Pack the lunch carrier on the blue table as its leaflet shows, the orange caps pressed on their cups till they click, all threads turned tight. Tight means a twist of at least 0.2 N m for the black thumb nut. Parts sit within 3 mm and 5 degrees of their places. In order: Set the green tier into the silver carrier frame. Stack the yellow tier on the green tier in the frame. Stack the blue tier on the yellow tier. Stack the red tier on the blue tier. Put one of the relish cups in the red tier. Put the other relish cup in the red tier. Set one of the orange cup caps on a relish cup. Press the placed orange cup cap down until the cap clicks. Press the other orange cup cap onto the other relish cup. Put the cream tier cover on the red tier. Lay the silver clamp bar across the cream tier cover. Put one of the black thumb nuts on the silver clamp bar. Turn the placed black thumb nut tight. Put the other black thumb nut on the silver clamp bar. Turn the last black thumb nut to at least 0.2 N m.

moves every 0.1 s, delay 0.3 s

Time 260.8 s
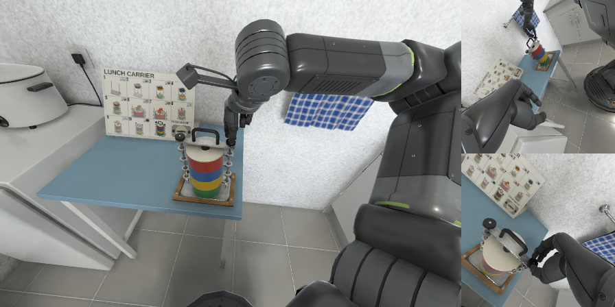C542 R506560334501600499479501598012t515533624i523560626m506560625r490540565l478539560e590517315 L387545253501600500431501428005t515468624i515438626m506457574r490460566l478461559e378538175 E469535

R500507499499525500500
R500506499498548500500e468467507
R500505499498561500500e453455508
R500505499498565499500e442451506
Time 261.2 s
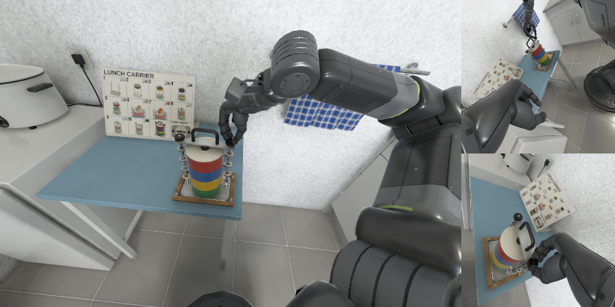C542 R506561334500600501435499576012t515533624i524560626m506560625r490540565l478539560e600529313 L387545253501600500431501428005t515468624i515438626m506457574r490460566l478461559e377538175 E469535

R500505499498568499500m500500502e435454503
R500505500499568499500i501501500e436463501
R500505500499568499500i501502500e439474500
R500506500499568499500e444476495
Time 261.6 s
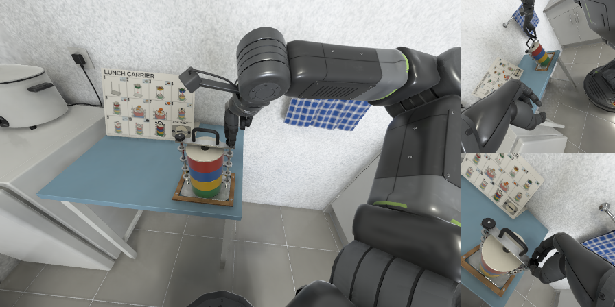C542 R506562335499600500491499600012t515533624i523559625m506560624r490540565l478539560e585514316 L387545253501600500431501428005t515468624i515438626m506457574r490460566l478461559e378538175 E469535

R500505500499568500500i500501500m500501502e451482494
R500504500500564500500i499500500e460487494
R500500500500543500500m500502503e476495497
R500496500500516500500i500499500m501503503
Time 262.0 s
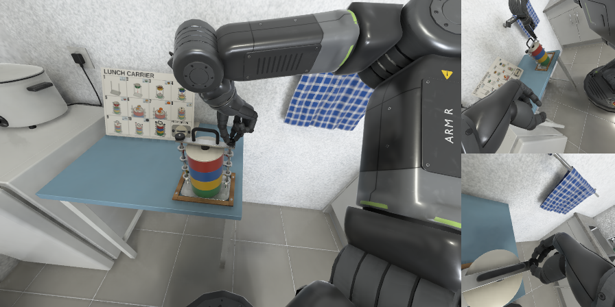C542 R506561335500600500579500562012t515533624i524561625m506559624r490540565l478539560e563502315 L387545253501600500431501428005t515468624i515438626m506457574r490460566l478461559e378538175 E469535

R501495499500481500500i500499500
R502497499500454500500
R503498498500438500500m500500499e536503498
R503498498500435500500m499499499
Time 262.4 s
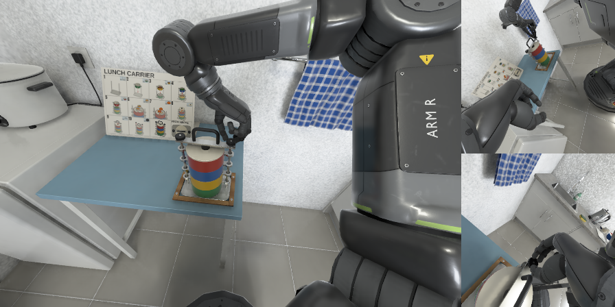C542 R506561335500600500600500508012t515533624i523561625m506560625r490540565l478539560e553498313 L387545253501600500431501428005t515468624i515438626m506457574r490460566l478461559e378538175 E469535

R502499499500434500500m499499499e553515499
R501499499500434500500
R502500499500433500500e562545506
R503499500500434500500
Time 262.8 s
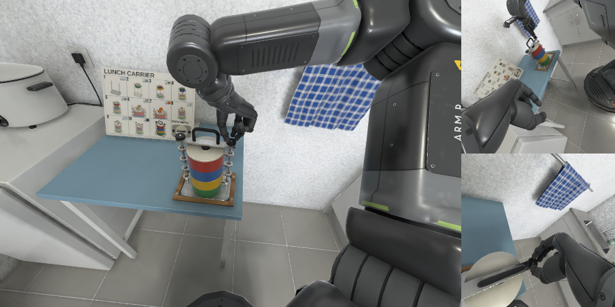C542 R506560334500600500577500564012t515533624i524560625m507561626r490540565l478539560e566499312 L387545253501600500430501428005t515468624i515438626m506457574r490460566l478461559e378538175 E469535

R504500501500437501500
R503499501500440501500
R502503500500458501500e528532495
R501508500
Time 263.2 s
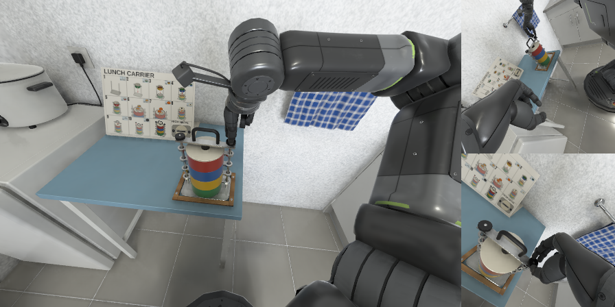C542 R506560334501600500488501599012t515533624i524560625m506561626r490540565l478539560e588514314 L387545253501600500431501428005t515468624i515438626m506457574r490460566l478461559e378538175 E469535

R500508499500512500500
R499506499499538500500e477474505
R499506499498555499500e461460508
R500506499498563500500m501500500e447454507
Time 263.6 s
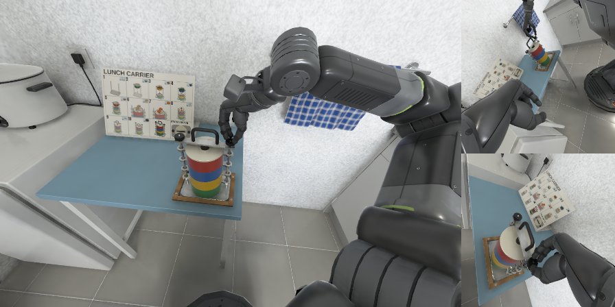C542 R506561334500600501435499576012t515533624i523560625m506560625r490540565l478539560e600528313 L387545253501600500430501428005t515468624i515438626m506457574r490460566l478461559e377538175 E469535

R501506500499567499500i501503501e438455506
R501506500499567499500e435459501
R501506500498568499500m500500501e437468499
R501506500498568500500i500504501e442479500
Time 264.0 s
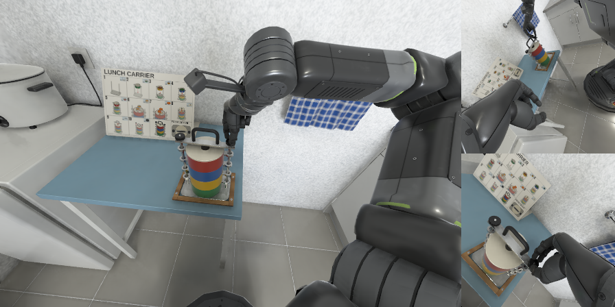C542 R506561334499600500480499598011t515533624i523558625m506561625r490540565l478539560e588515315 L387545253501600500431501428005t515468624i515438626m506457574r490460566l478461559e378538175 E469535

R501506500499568499500e449488501
R501506500499568499500i500504501e455491499
R501503500499554499500e467490494
R501498499499530500500e482489492
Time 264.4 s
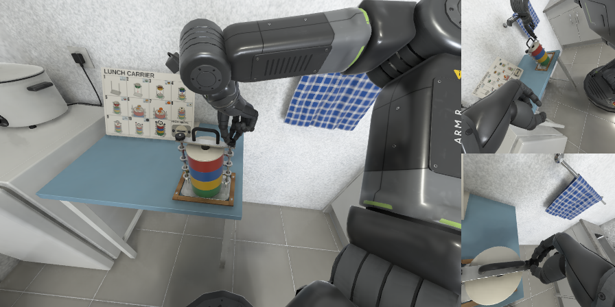C542 R506561335499600501563500577011t515533624i524559625m507561625r490540565l478539560e566501315 L387545253501600500431501428005t515468624i515438626m506457574r490460566l478461559e378538175 E469535

R501496499499498501500i501504502
R502496498500466501500e516495494
R503497498500444500500i500499500e531502498
R502498498500435500500i499497499
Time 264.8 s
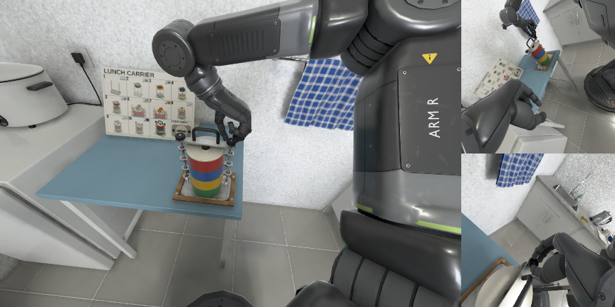C542 R506561335501600500600499508012t515533624i523560625m506560625r490540565l478539560e553497312 L387545253501600500430501428005t515468624i515438626m506457574r490460566l478461559e378538175 E469535

R502499499500434500500
R502500500500434500500
R502499499501434500500
R502499499500434500500e561552508
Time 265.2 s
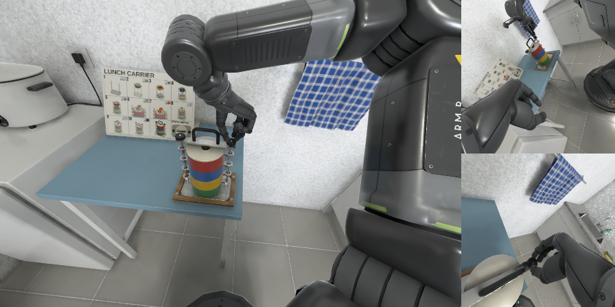C542 R506560334500600500584500555013t515533624i524563626m507561626r490540565l478539560e563498311 L387545253501600500430501428005t515468624i515438626m506457574r490460566l478461559e378538175 E469535

R503499500500436500500
R503500501500438500500
R503501501501448501500
R502506500500468501500
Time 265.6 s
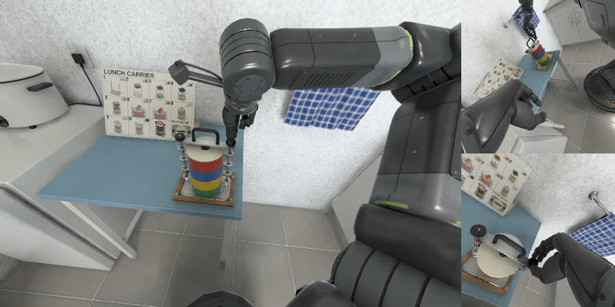C542 R506560334500600500499500600012t515533624i523561626m507560626r490540565l478539560e586511314 L387545253501600500431501428005t515468624i515438626m506457574r490460566l478461559e378538175 E469535

R501509500499496501500
R499507499499526500500e486484504
R499506499499548499500e469465507
R500505498498560499500i501500500e453455508
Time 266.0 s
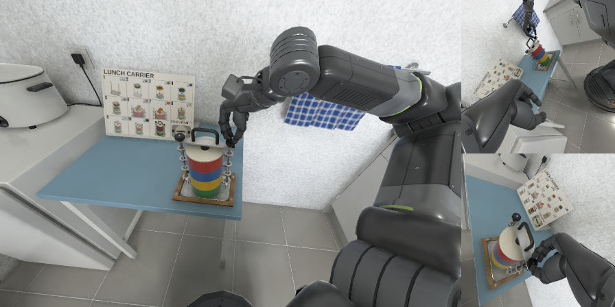C542 R506561334500600501436500577012t515533624i523561626m507560626r490540565l478539560e600528313 L387545253501600500431501428005t515468624i515438626m506457574r490460566l478461559e377538175 E469535

R500505499498566500500e442454507
R500505499499568500500e436454502
R500505499499568499500m500501502e436462500
R500505499499568499500e439473500
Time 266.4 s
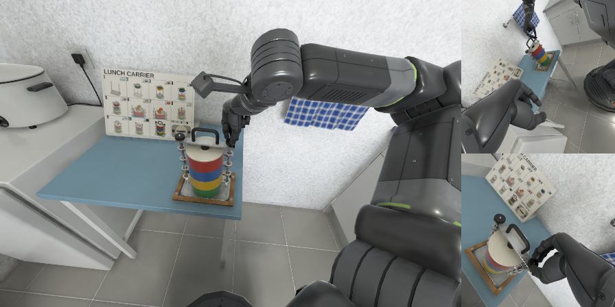C542 R506561334500600501480499598011t515533624i523560625m506560624r490540565l478539560e591518315 L387545253501600500431501428005t515468624i515438626m506457574r490460566l478461559e378538175 E469535

R500505499499568499500e445481499
R500505500499567500500i499501500e452484495
R500505500499563500500e460486492
R500505500500543500500m500502503e475492495
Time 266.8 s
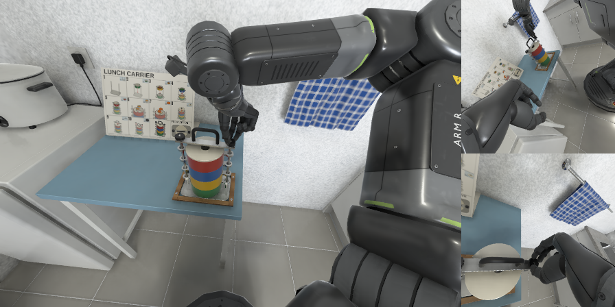C542 R506561335500600501563500577012t515533624i524560625m506560624r490540565l478539560e568503315 L387545253501600500430501428005t515468624i515438626m506457574r490460566l478461559e378538175 E469535

R500505500500520500500m500503503
Ri500499500
Rm500504503
hold
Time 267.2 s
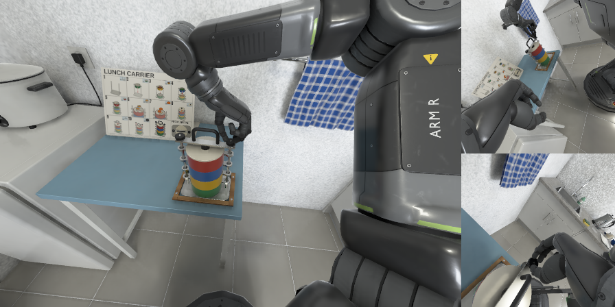C542 R506561335500600500599499510012t515533624i523561625m506559624r490540565l478539560e553498313 L387545253501600500431501428005t515468624i515438626m506457574r490460566l478461559e378538175 E469535

R500502500m500505504
R500497500
R501496500500488500500m501505504
R502497499500465500500
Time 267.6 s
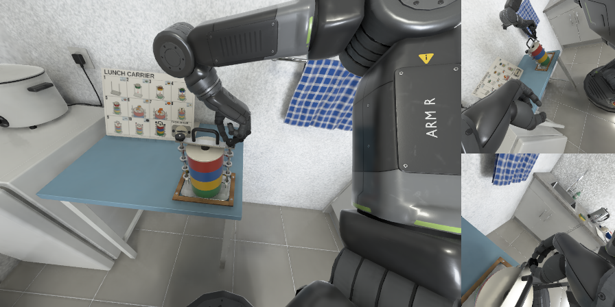C542 R506562335500600500600500507011t515533624i523561625m506559624r490540565l478539560e553498313 L387545253501600500430501428005t515468624i515438626m506457574r490460566l478461559e378538175 E469535

R503498498500445500500m501504501e531500497
R503498498500435500500m500503500
R502499499500433500500e550512499
R501499499500434500500m500498498
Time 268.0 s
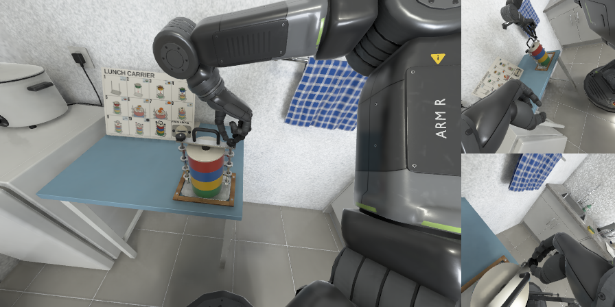C542 R506561334500600500597500525012t515533624i523560625m506561627r490540565l478539560e556497312 L387545253501600500431501428005t515468624i515438626m506457574r490460566l478461559e378538175 E469535

R502499499500435500500m500497498e561539507
R502499499500435501500m500497498e562555510
R503500500500435501500
R503500501501437501500
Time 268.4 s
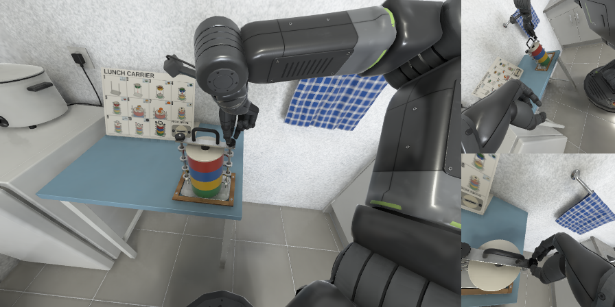C542 R506560334500600499542500591014t515533624i523560625m507564627r490540565l478539560e574502312 L387545253501600500431501428005t515468624i515438626m506457574r490460566l478461559e378538175 E469535

R503501501501448500500
R502506501500469500500
R500509500499496500500
R499507499499526501500
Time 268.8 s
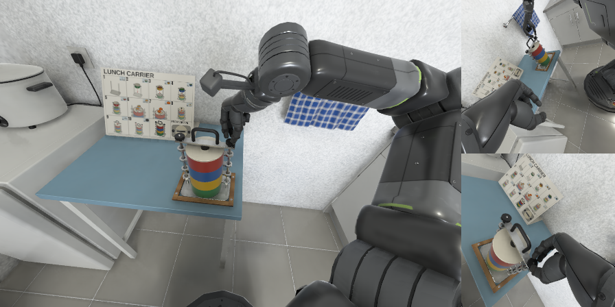C542 R506560334500600500458500591012t515533624i523560625m507561625r490540565l478539560e595522314 L387545253501600500431501428005t515468624i515438626m506457574r490460566l478461559e377538175 E469535

R500506498499547500500e469469508
R500506499499560499500i501502501e454457509
R500506500498565499500i501503501e442452506
R501506500498568499500e436455503
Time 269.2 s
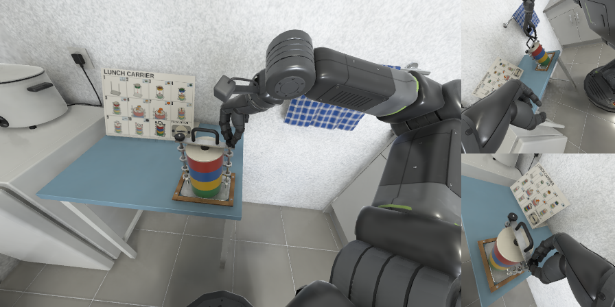C542 R506561334499600501452499588011t515533624i523558625m507561625r490540565l478539560e598527314 L387545253501600500431501428005t515468624i515438626m506457574r490460566l478461559e377538175 E469535

R501506500499569499500i501504501m499499501e436462501
R501506500499568499500e439473501
R501506500499568499500i501505501e445476495
R502506500498568499500e452483494
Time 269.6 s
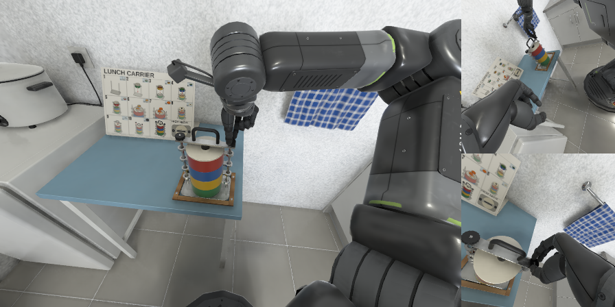C542 R506561334499600500523500597011t515533624i523558625m507561625r490540565l478539560e580510316 L387545253501600500431501428005t515468624i515438626m506457574r490460566l478461559e378538175 E469535

R501505500499564500500i501505502e461488494
R501500500499543500500m500501502
R501496499499517500500
R502496499500481500500
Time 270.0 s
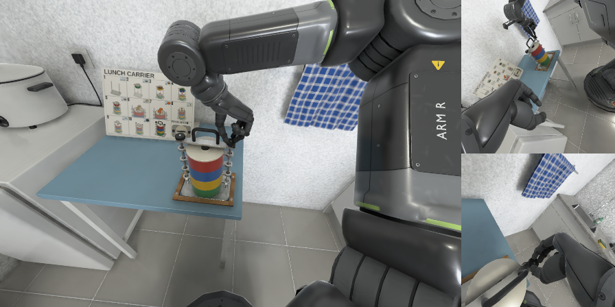C542 R506561335500600501590500543011t515533624i524559624m506559624r490540565l478539560e559500314 L387545253501600500431501428005t515468624i515438626m506457574r490460566l478461559e378538175 E469535

R502497498500454500500i499500500
R502498498500438500500i499497499m500500499e536502497
R502498498500434500500
R503499499501434500500
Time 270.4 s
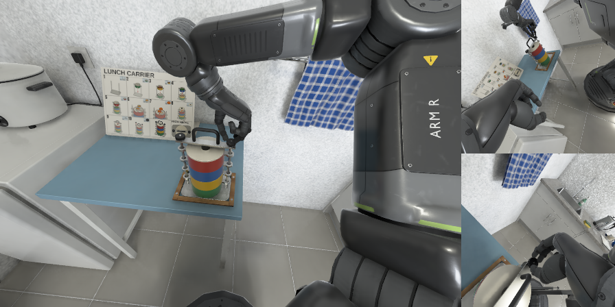C542 R506561334500600500597500526013t515533624i525563626m506560626r490540565l478539560e555498313 L387545253501600500430501428005t515468624i515438626m506457574r490460566l478461559e378538174 E469535

R502499499500435500500
R502500500500434500500
R503499500500434500500
R503500500500436500500
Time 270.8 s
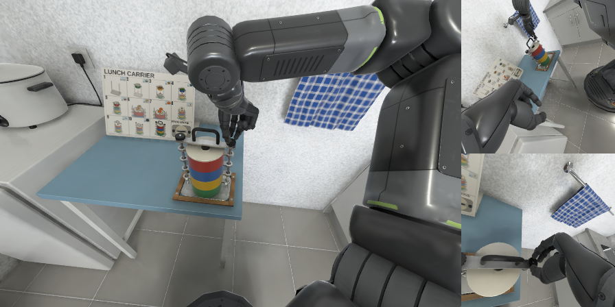C542 R506560334500600500552500585012t515533624i524561625m506560625r490540565l478539560e571502313 L387545253501600500431501428005t515468624i515438626m506457574r490460566l478461559e378538175 E469535

R503500500500439501500
R502504501500457501500
R501508501500481501500
R500508500500513500500
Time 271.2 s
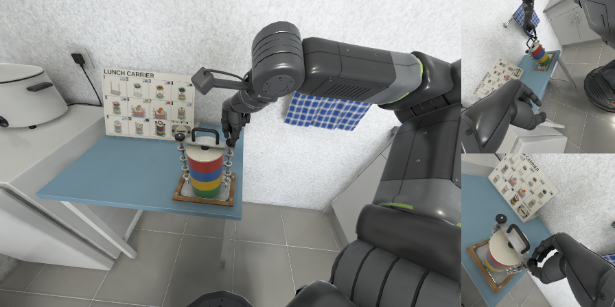C542 R506560334501600500458501591012t515533624i524560625m506560625r490540565l478539560e593519314 L387545253501600500431501428005t515468624i515438626m506457574r490460566l478461559e377538175 E469535

R500506498499538500500e478475505
R500505498498556500500e460459507
R500505498498564500500m501501501e447452507
R500505499499566499500e438455506
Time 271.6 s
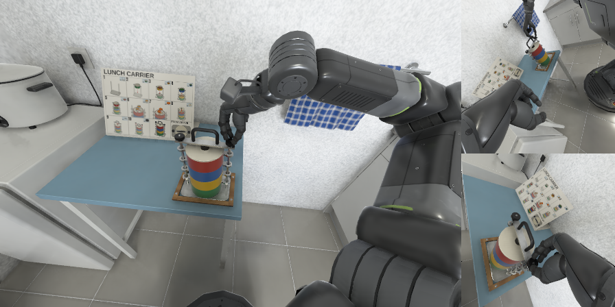C542 R506562334500600501439499579011t515533624i524560625m506559624r490540565l478539560e600527313 L387545253501600500431501428005t515468624i515438626m506457574r490460566l478461559e377538175 E469535

R500505499499567499500m501501502e435458501
R500505500499568499500e436467499
R500505500499568500500e442478500
R500505500499569500500i501501500e448486500
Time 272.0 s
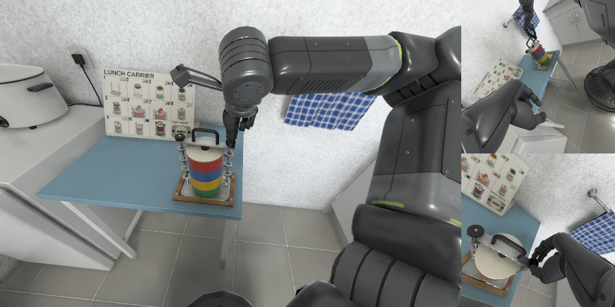C542 R506562334500600501523499597012t515533624i523560625m506560624r490540565l478539560e582511315 L387545253501600500431501428005t515468624i515438626m506457574r490460566l478461559e378538175 E469535

R500505500499568500500m500501503e455488496
R500502500499554500500i500501501e466487491
R500497500500531500500
R500496500500498500500
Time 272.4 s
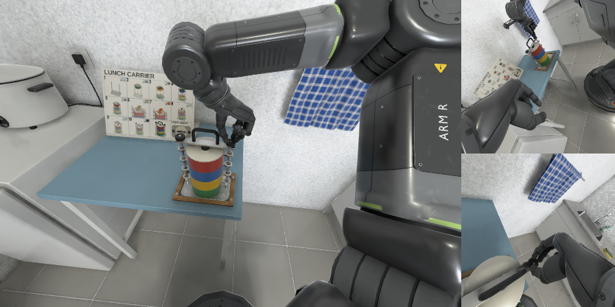C542 R506562335500600501585500552012t515533624i524560625m507560624r490540565l478539560e561501315 L387545253501600500430501428005t515468624i515438626m506457574r490460566l478461559e378538175 E469535

R501497499500466500500i500499499
R502498499500444501500
R503498498500435501500
R503498498500435500500m500500498
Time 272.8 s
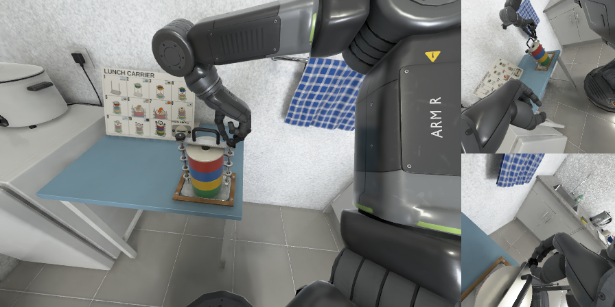C542 R506561334501600500599499517012t515533624i524561626m507561627r490540565l478539560e553497312 L387545253501600500431501428005t515468624i515438626m506457574r490460566l478461559e378538175 E469535

R502499499501434500500
R502500499501433500500
R502499500500434500500e561551507
R503499500500435500500
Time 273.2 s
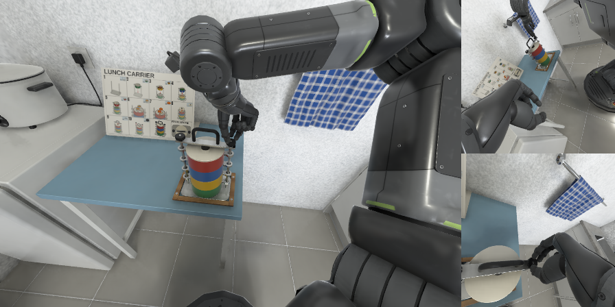C542 R506560334500600499552500585012t515533624i524560625m507561626r490540565l478539560e568500312 L387545253501600500430501428005t515468624i515438626m506457574r490460566l478461559e378538175 E469535

R503500501500438500500
R503502501501447501500m500499500
R502506500500469501500
R501508500499496500500
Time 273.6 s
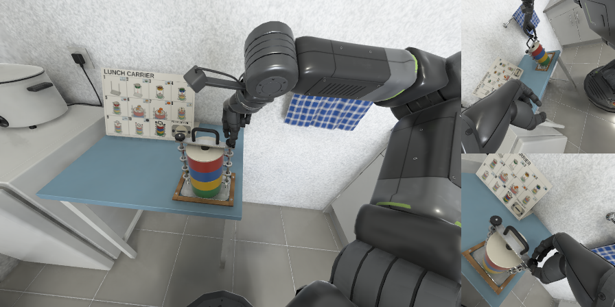C542 R506560334501600500468500595012t515533624i524560625m507561625r490540565l478539560e591517314 L387545253501600500431501428005t515468624i515438626m506457574r490460566l478461559e378538175 E469535

R499506499499526500500e485483504
R499506499499547499500e469466507
R500506499499560499500i500502501m500501501e453455508
R500506500498565499500e442455508
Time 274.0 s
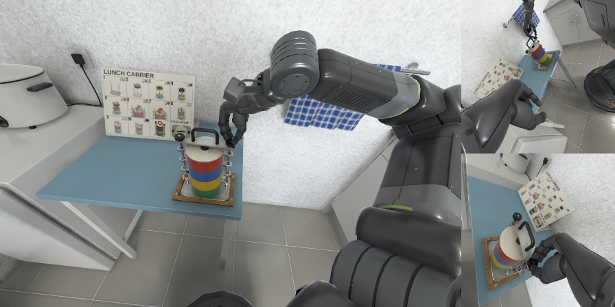C542 R506562334500600501440499580011t515533624i524559625m507560625r490540565l478539560e600529313 L387545253501600500431501428005t515468624i515438626m506457574r490460566l478461559e377538175 E469535

R500506500498567500500i500503501e437455503
R501506500499568499500i500504501e436463501
R501506500499569499500i500504502e439473500
R501506500499568499500e445482499
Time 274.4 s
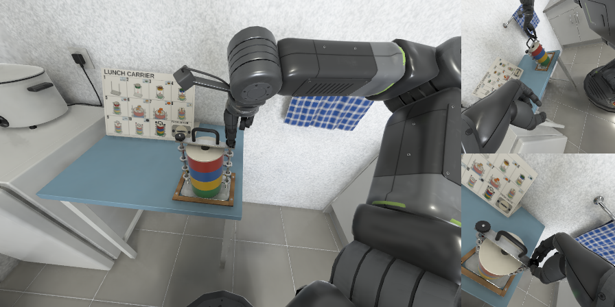C542 R506562335499600500512500599011t515533624i523558625m506560625r490540565l478539560e585514316 L387545253501600500431501428005t515468624i515438626m506457574r490460566l478461559e378538175 E469535

R501506500499568499500i501504502e451482493
R501506500499564500500m500500501e459486492
R501506500499544500500i501505501e474493496
hold
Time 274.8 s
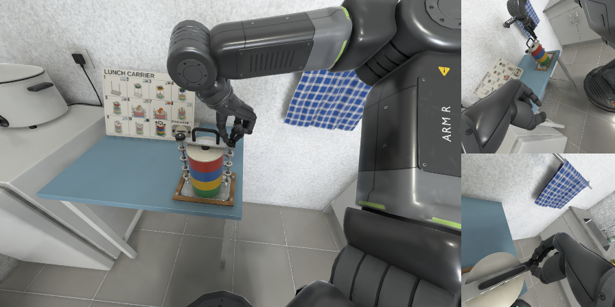C542 R506561335500600501585500553011t515533624i523559625m506560625r490540565l478539560e564502315 L387545253501600500431501428005t515468624i515438626m506457574r490460566l478461559e378538175 E469535

Rm499500501
hold
Ri501506502
R501505499m500502502
